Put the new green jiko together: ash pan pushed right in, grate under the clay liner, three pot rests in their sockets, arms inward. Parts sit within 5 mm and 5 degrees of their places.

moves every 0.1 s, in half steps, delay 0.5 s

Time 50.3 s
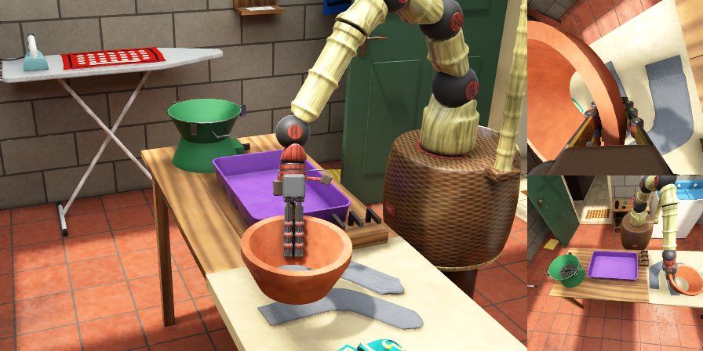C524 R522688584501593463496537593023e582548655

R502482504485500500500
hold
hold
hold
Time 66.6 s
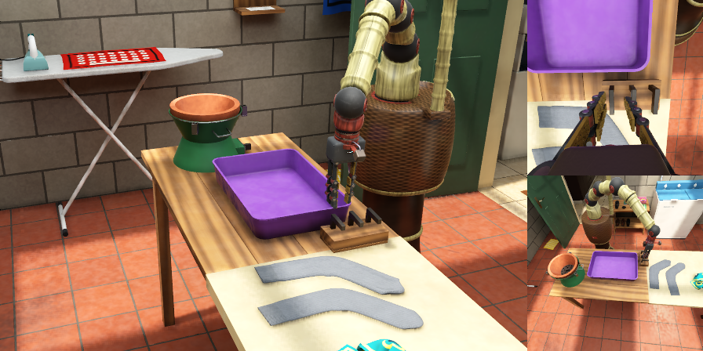C524 R556690648497600506593501537036e592572733

hold
hold
hold
R499512498500502500500
R498530494502504499500
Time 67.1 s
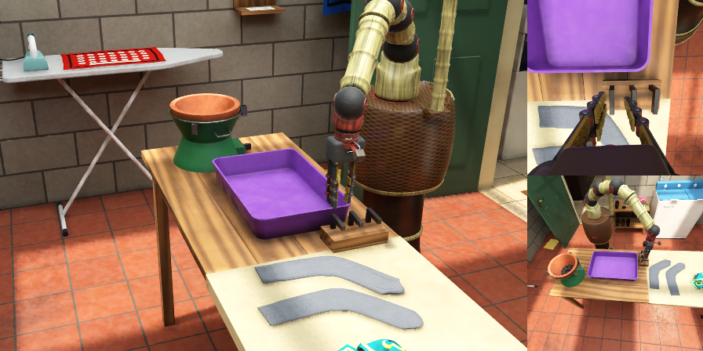C524 R556690649497600505593501537036e592572734

R496548495502504499500
R494554496500504500465
R496546500
R500532504
R502514504
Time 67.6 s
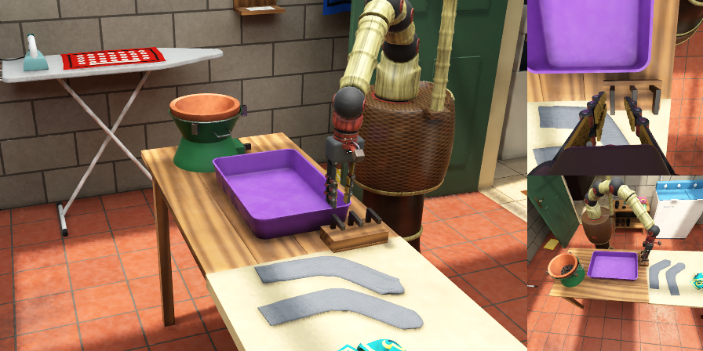C524 R556692648497600506593500536036e591575732

hold
hold
hold
hold
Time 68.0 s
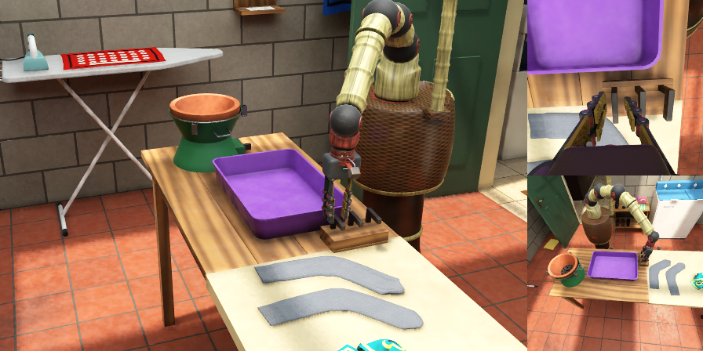C524 R554703647498600507594500534035e589582729

R502476504
R502456504
R501440502
R502436506
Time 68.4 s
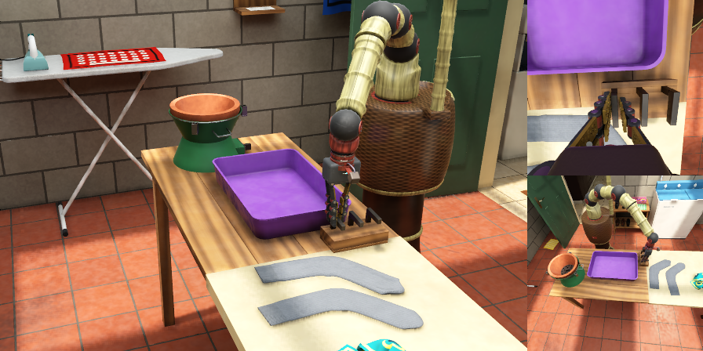C524 R555704647498600506594500534012e589583729

R497428508500494500500
R491424515500488500500
R479422526499478498500
R471422539499470498500
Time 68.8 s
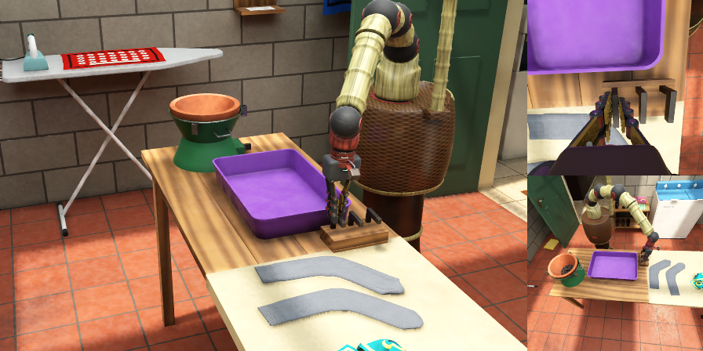C524 R554699647498600506594500534012e590578731

R464424544500464500500
R463428546502462499500
R463434546502462499500
R461438547500462500500
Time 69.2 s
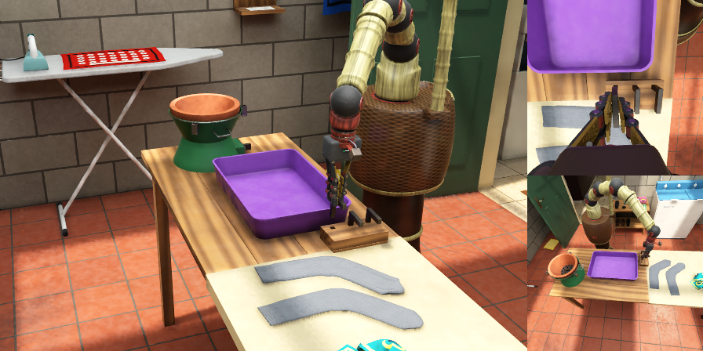C524 R553685649497600505592500540011e590569736

R460442550500462500500
R458446550500462500500
R457450553500460500500
R456454554502460499500
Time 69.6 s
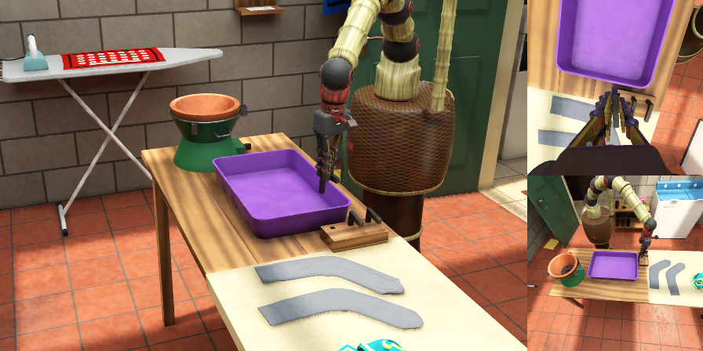C524 R545670658497600504578500563011e588558745

R454460555502462499500
R453464557500462500500
R451468558500462500500
R450468561500462500500
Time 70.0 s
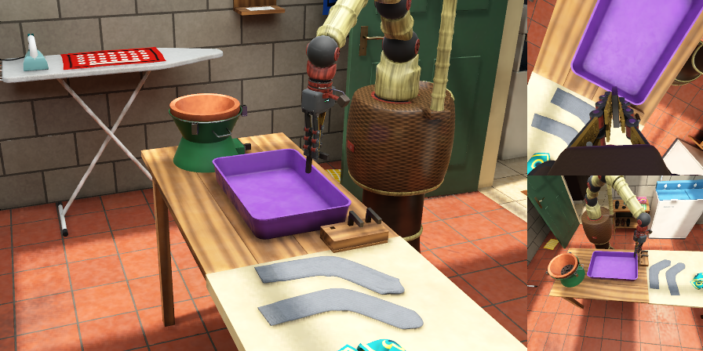C524 R536659667496600502557500582011e586549754

R448474561502462499500
R448478561502462499500
R448482561500460500500
R447486564500460500500
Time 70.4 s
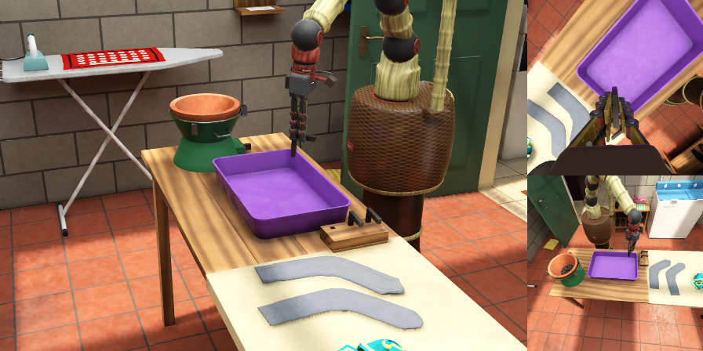C524 R526652679496600501532500595011e583544762

R446488567500462500500
R444490567502462499500
R444494567502462499500
R444496567502462499500
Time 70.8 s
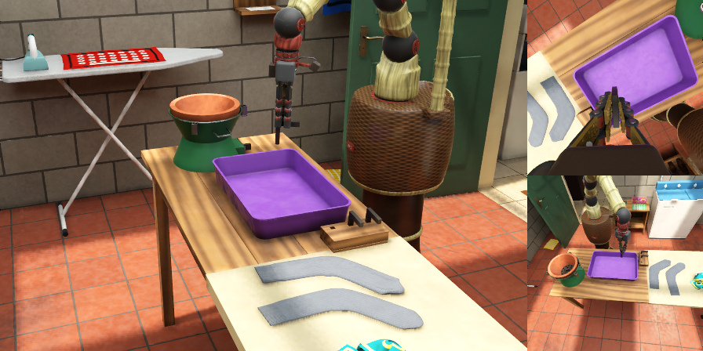C524 R514647691497600500504500600011e579541769

R442496568501462502500
R442496568501460502500
R444496567500460500500
R444498567502462499500
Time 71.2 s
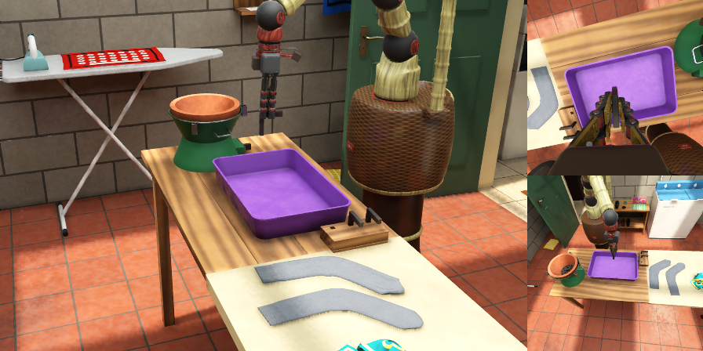C524 R502646705498600499475500597011e574539776

R444498567502462499500
R444498567502462499500
R444498567501462502500
R442500568501462502500
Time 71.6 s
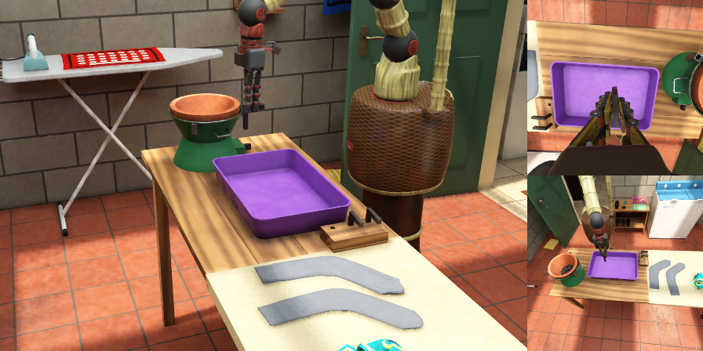C524 R490646718498600499449500586011e568540782

R444500567502460499500
R444500567502462499500
R447502564501464502500
R450502561501466502500
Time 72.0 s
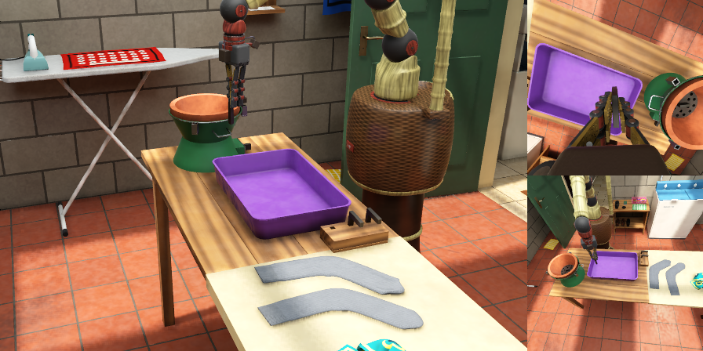C524 R477647732499600499427500568011e562542787

R457502553503470501500
R463502546502474499500
R469502539500478500500
R473500533501482502500
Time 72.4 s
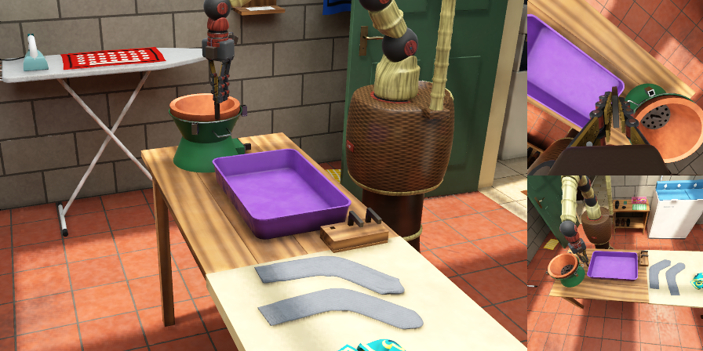C524 R464648746500600499411500545011e555546791

R482498525501486502500
R488496518500490500500
R494496511500494500500
hold
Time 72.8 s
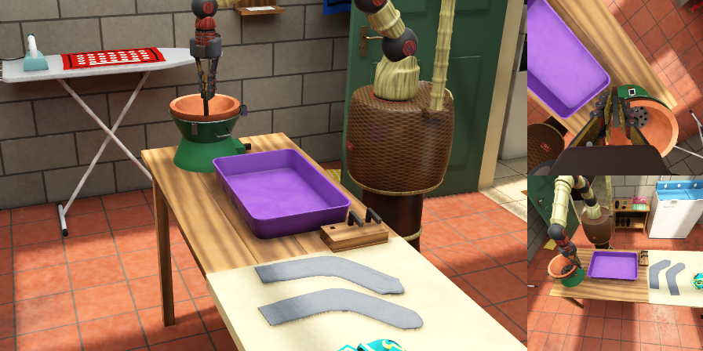C524 R455649756500600500403501525011e549550795

hold
hold
hold
hold
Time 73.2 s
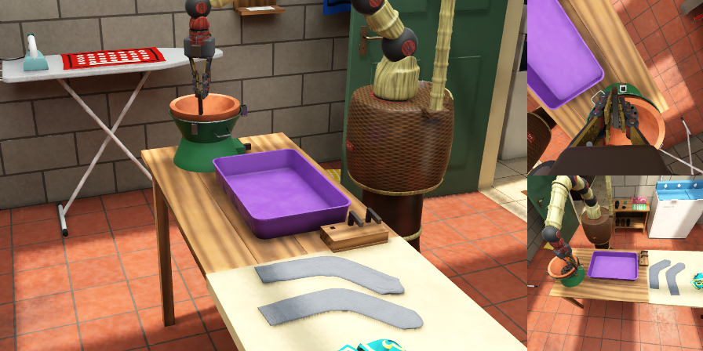C524 R451650761500600500401500516011e547551796

R504496505
hold
hold
hold
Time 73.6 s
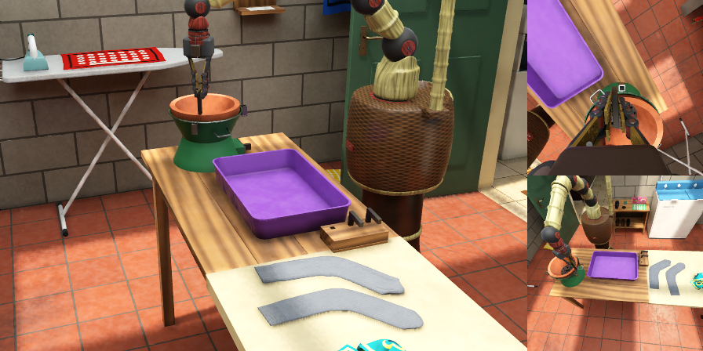C524 R451650761500600500401500515011e547551796

R491504508
R479512513
R476522515
R479524513
R491522508
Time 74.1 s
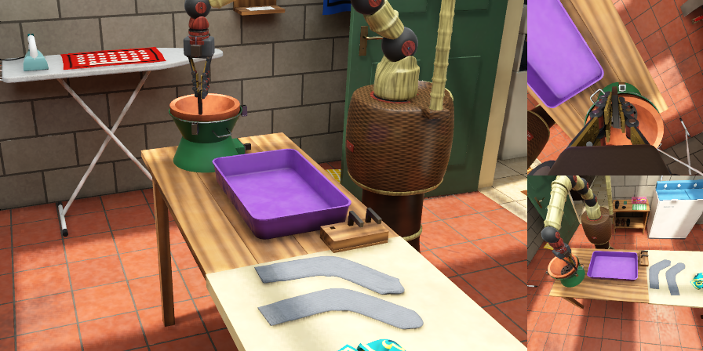C524 R451650761500600500401500515011e547551796

R500518504
R505514502
R503514503
R502512504
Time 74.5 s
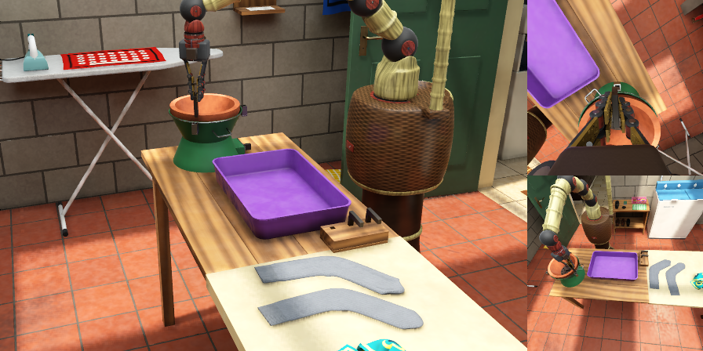C524 R446655763501600500401501515011e543556796

R502512504
R503508501
hold
R503496501500500500500
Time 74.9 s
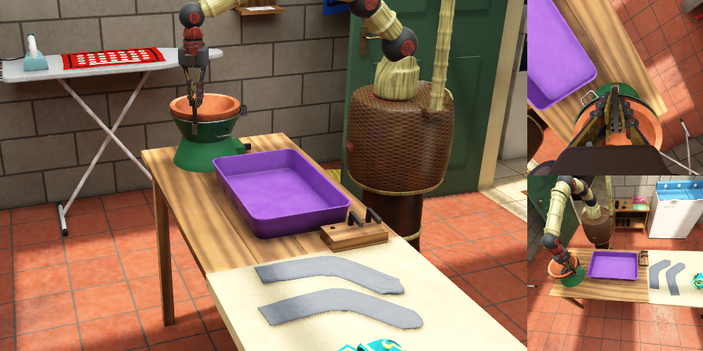C524 R446659763500600500401500515011e542557796

hold
R503498501
R503508501
R501520502
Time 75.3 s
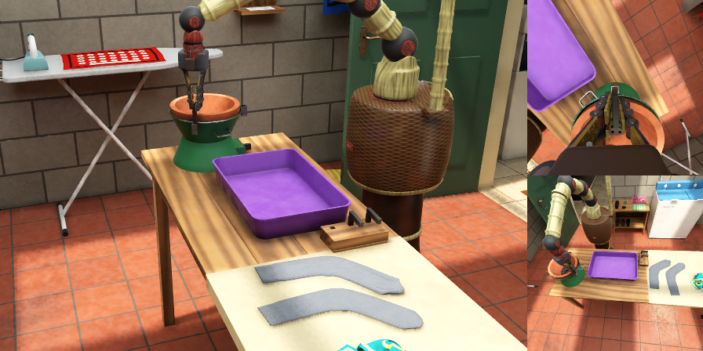C524 R446661764500600501401500516011e541558796

R501528502
R503526501497500499519
R503514501
R503502501
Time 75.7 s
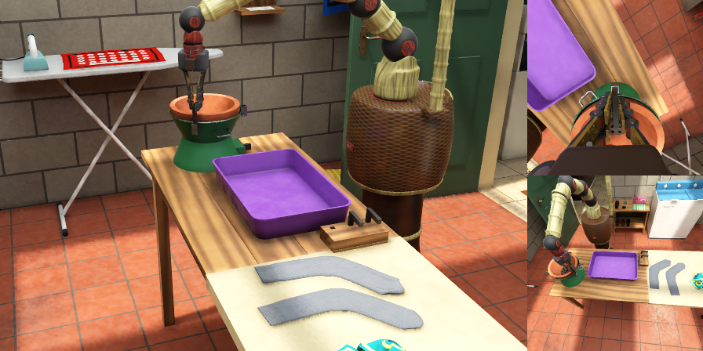C524 R446662764500600501401500516011e541558796

hold
hold
R503498503500500500500
hold
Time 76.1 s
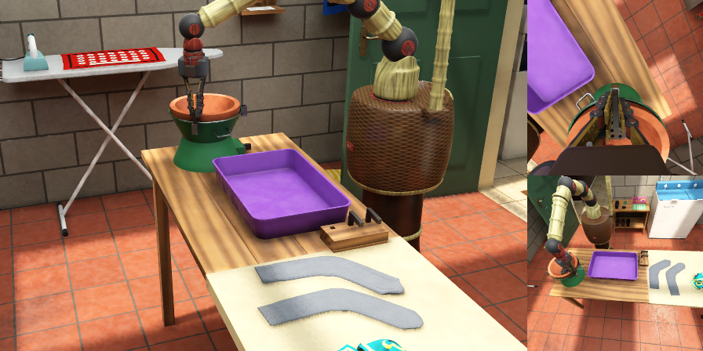C524 R446667764501600500401501516012e540560796

hold
R502478504
R503454503
R506420498
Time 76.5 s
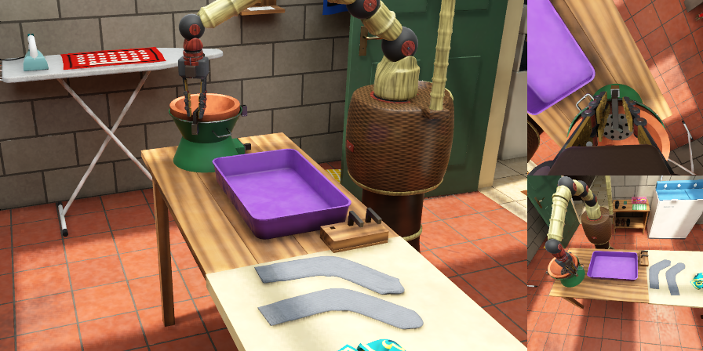C524 R446667763501600500401501515030e540560795

R516406491499498503505
R540424466496496506500
R568458441492492508500
R583488425489490511500
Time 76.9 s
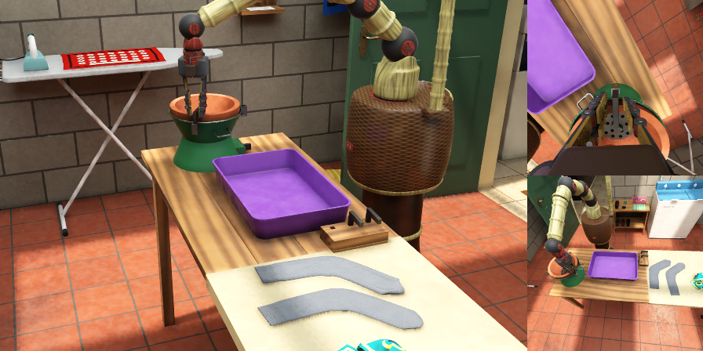C524 R446663763501600500401501516031e541559796

R583500423487490514500
R583508425487490514500
R582512428486490513500
R582514426488490512500
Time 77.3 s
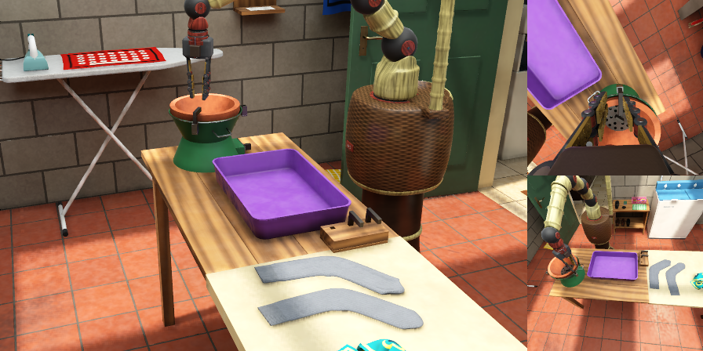C524 R454649756497600498401497513031e551548795

R582518426488490512500
R583520425485490515500
R583522425483490520500
R582522428483490520500
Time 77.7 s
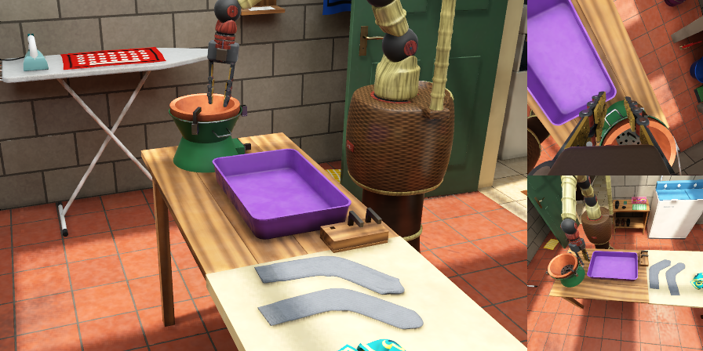C524 R471651740487598488401487506036e566538793

R582524428486490517500
R580528427490490513500
R580530427495490509500
R580532427500490504500
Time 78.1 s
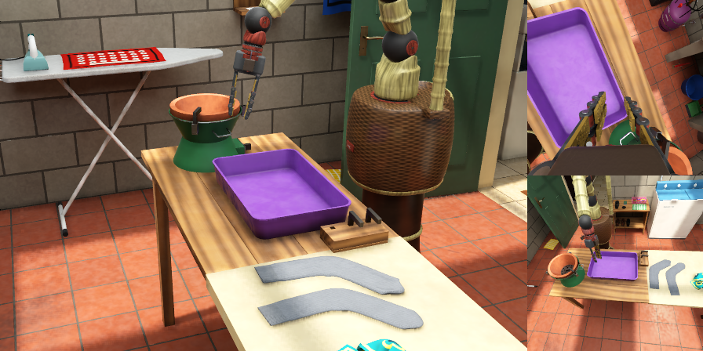C524 R489656723476594477403475501036e578533791

R582532428504490500500
R582532428510492498500
R581530431513492495500
R581532431516490491500
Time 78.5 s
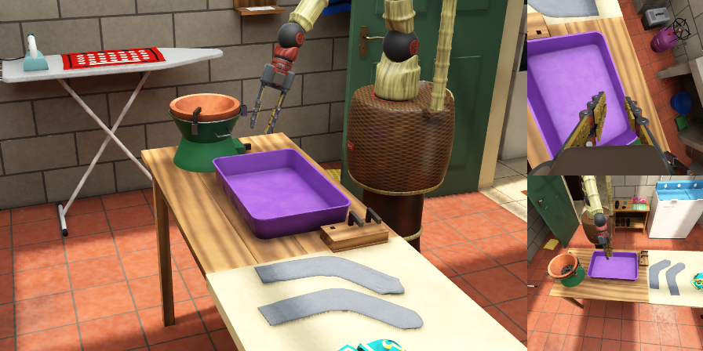C524 R506662707468589469406465496036e586533786

R581532431517490488500
R581532431520492485500
R582534432522492484500
R581532431521490482500
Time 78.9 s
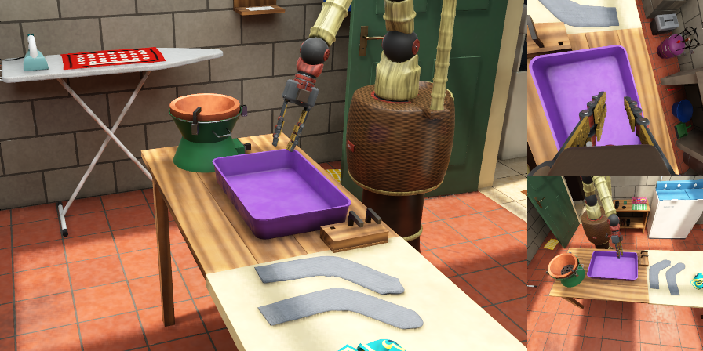C524 R523670692471592473406467488036e590537775

R582532432519490483500
R581530431519490483500
R580532433518492486500
R573528441514492487500
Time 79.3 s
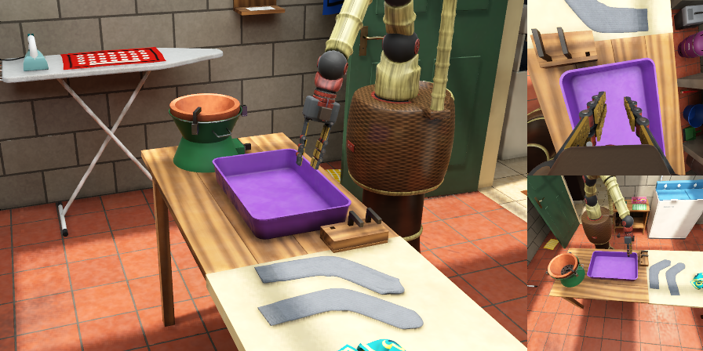C524 R540677676481597486405478478036e592545760

R561524450509492490500
R543514464504494494500
R529508477
R515502489499498498500
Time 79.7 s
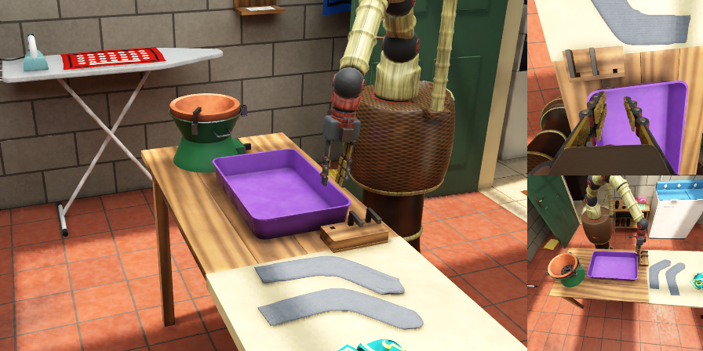C524 R557685661493600501405493470036e595558744

R506498498
hold
hold
hold
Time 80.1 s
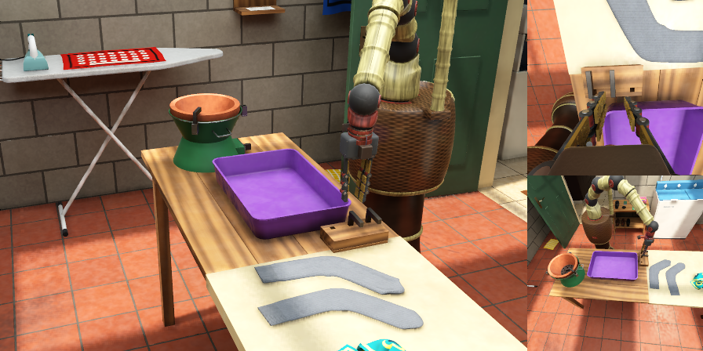C524 R567690652497600506406499465036e597567736

R503512501500502500500
R502530499
R502548499
R502552499498500501465
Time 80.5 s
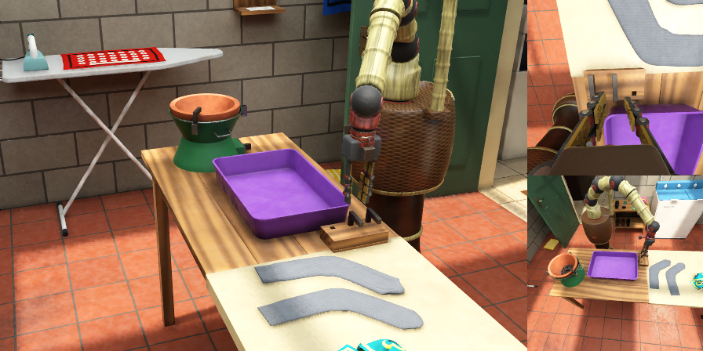C524 R568690652498600506406500465036e597567736

R502546504
R502530504
R502514504
hold
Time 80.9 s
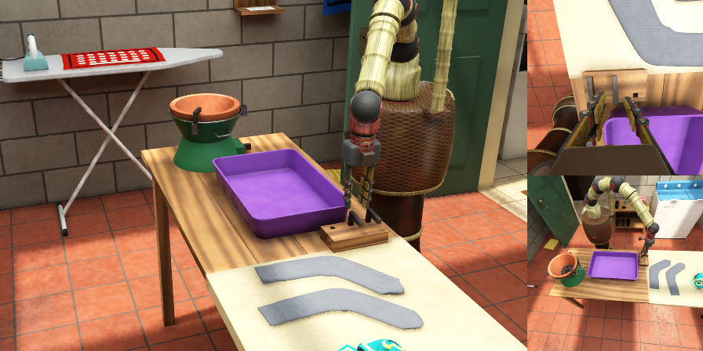C524 R568696651498600506406500466036e597572733

R501496502
hold
Re493508483
Re493508483
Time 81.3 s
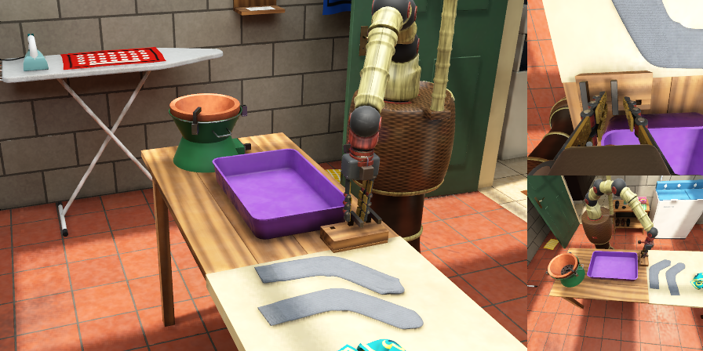C524 R568704651498600506406500466025e596576732

hold
R502492504
R502476504
R502456504
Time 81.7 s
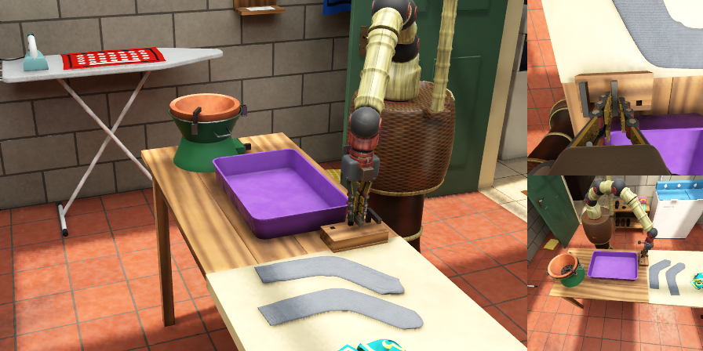C524 R568704651498600505406500466012e596576731

R501440502
R502434504
R498428510502504499500
R490424517500508500500
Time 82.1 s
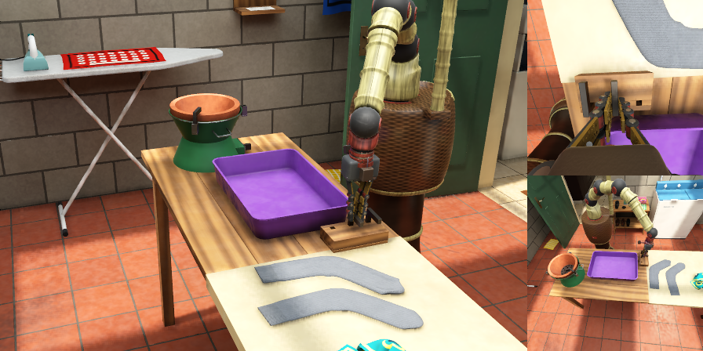C524 R568703651498600505406500466011e596574732

R472418531497514499500
R456414545495520498500
R441412551495524498500
R437416551495526498500
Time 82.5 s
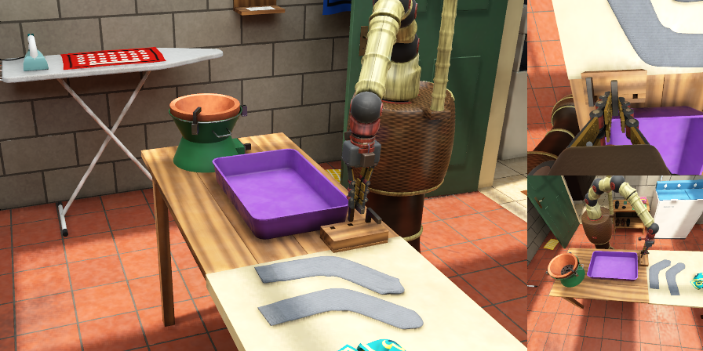C524 R568690652498600505406500467011e597567735

R432422551493526499500
R430428554491526499500
R426434560492528501500
R426440566494528501500
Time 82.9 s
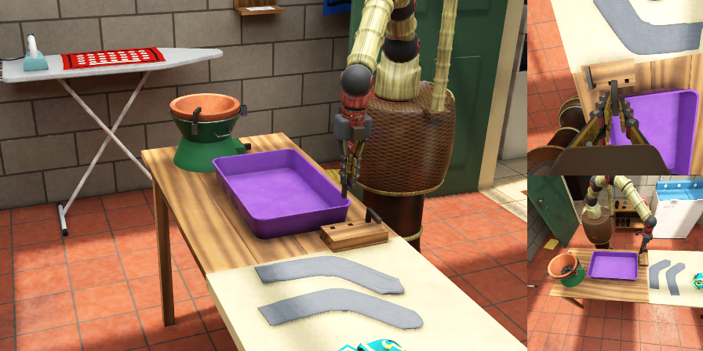C524 R559674660499600502402500479011e594555746

R426446571494528501500
R424452572492530501500
R421460575493530503500
R422466577494528502500
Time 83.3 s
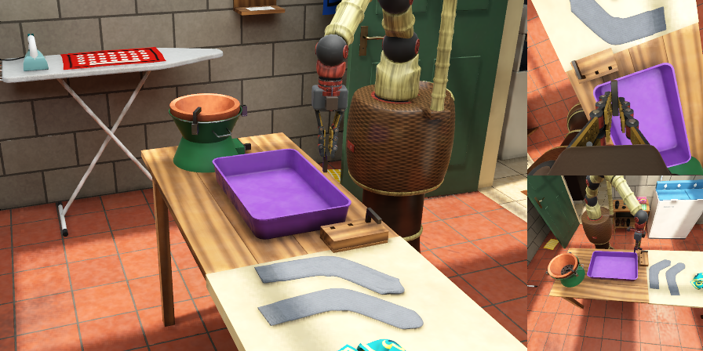C524 R543659670500600496400500499011e590545758

R423472579494528502500
R425478584494528502500
R433482592497528503500
R442486599499528503500
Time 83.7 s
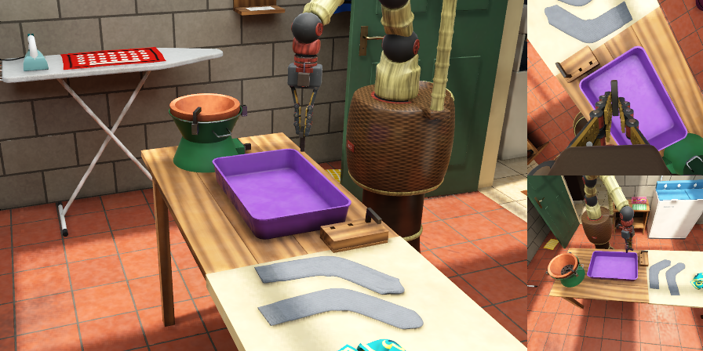C524 R527650685498599490402500521011e586538770

R450490602501526502500
R459494607502526499500
R461498608504524498500
R465502611504524498500
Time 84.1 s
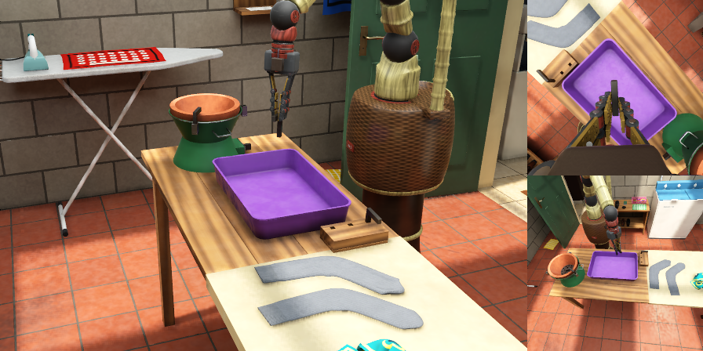C524 R511646703495599487408500540011e582533781

R469502611506524498500
R472502612506524498500
R476502612506522498500
R477502614505522496500
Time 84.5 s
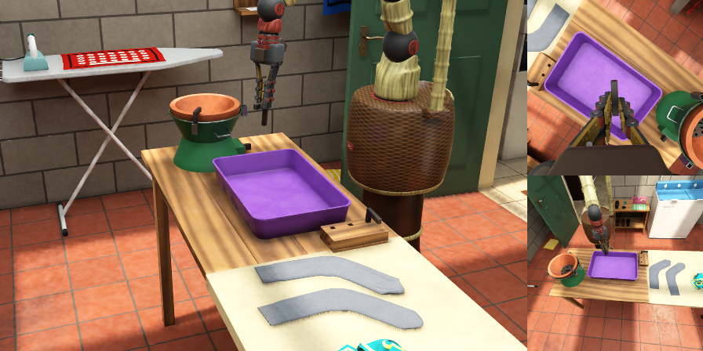C524 R501645724493599488418501557011e581530791

R480502615507522495500
R479504613507522495500
R479504613505524496500
R479502613505524496500
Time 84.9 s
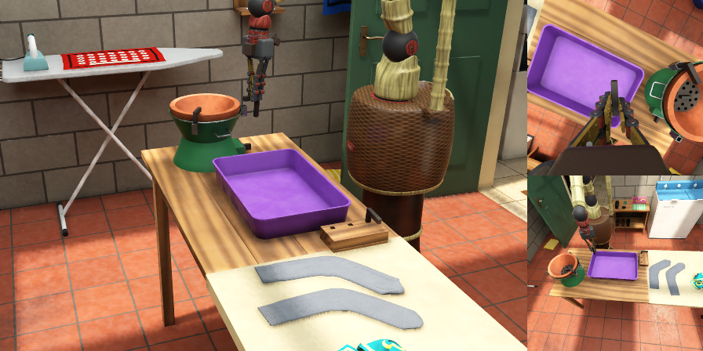C524 R494646748493599492429500570011e580528799

R479502609505522496500
R478502601505520496500
R477502588505518496500
R478500577503516497500
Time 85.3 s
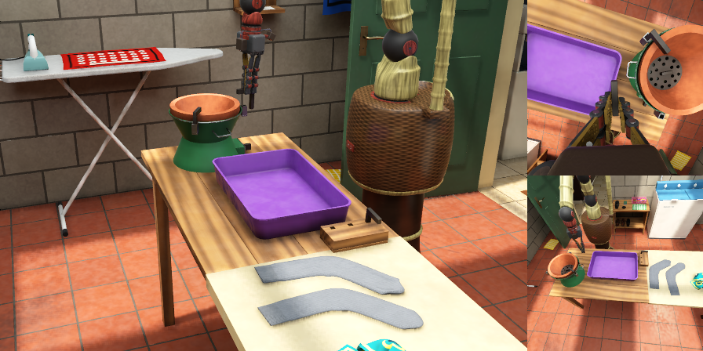C524 R489648771496600496441501581011e578528807

R482500564502514499500
R483498553502512499500
R489498540502508499500
R492498527501506502500
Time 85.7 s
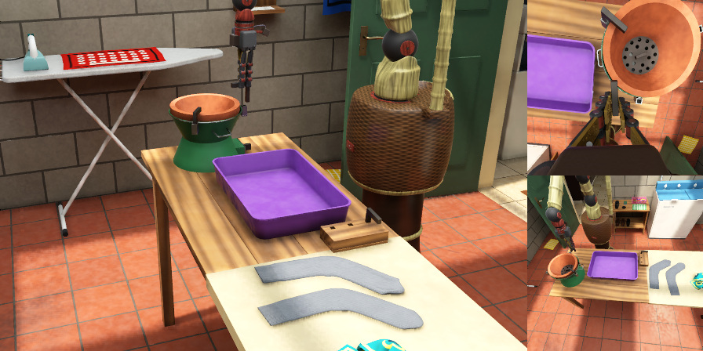C524 R484649793499600499454501589011e575528814

R497498514
R500496504
Re479494496
Re481496495
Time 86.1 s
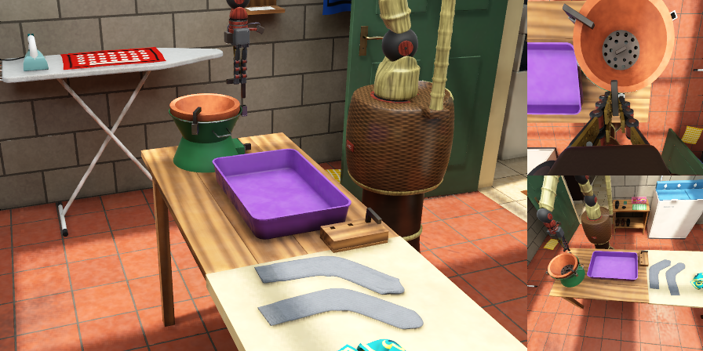C524 R480650804500600500462501593011e572530818

Re481494495
Re481496497
R503494501500500500500
R503494501
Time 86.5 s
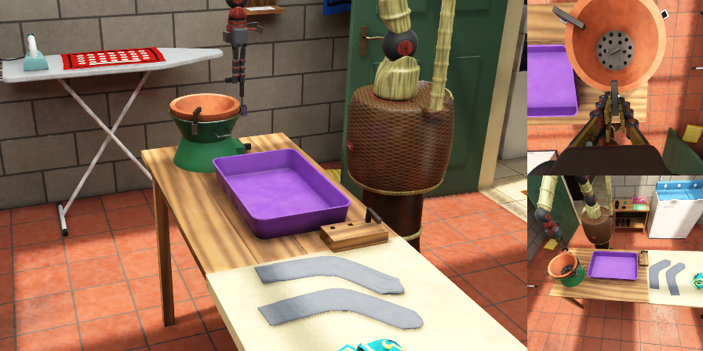C524 R479650806499600500464500593011e571530818

R503498503
R508510508499502498500
R514522512499504498500
R511526511
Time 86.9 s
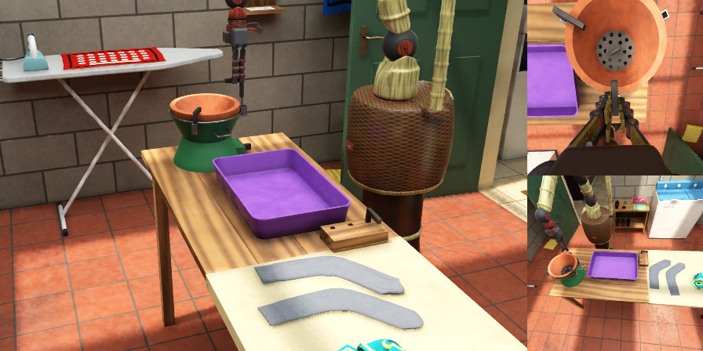C524 R479650806500600500464500593011e571529818

R507524506500502500500
R505522502
R504520500
R503518501
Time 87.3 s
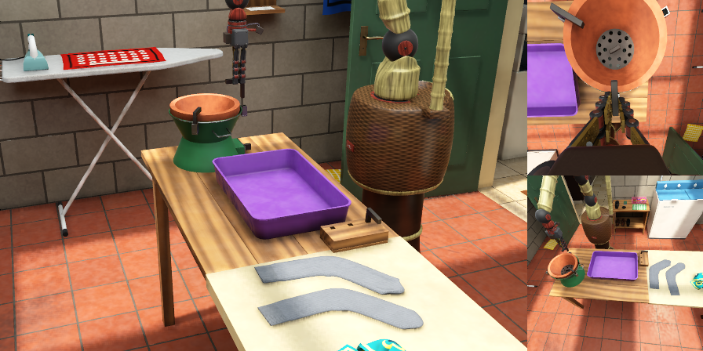C524 R480653807500600500465501594011e570530818

R503514501
R503506501
hold
R503496501
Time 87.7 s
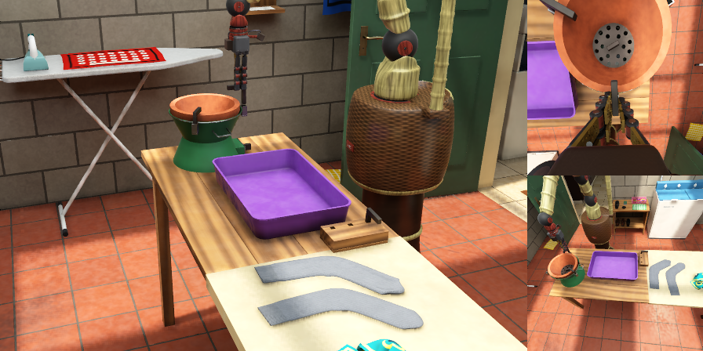C524 R481658807501600500466501594011e569531818

hold
hold
hold
hold
